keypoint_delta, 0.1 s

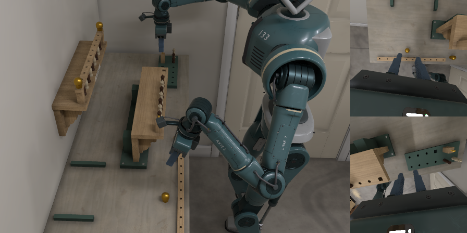R -46 881 1526, 0 100 0, 2 0 100, 26. L 6 870 841, -35 94 7, 20 0 98, 36. Base. Camera 1094, 1 64 77, 100 -2 0

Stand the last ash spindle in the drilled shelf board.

R510516549500501500500501500 L500500500 B500500500
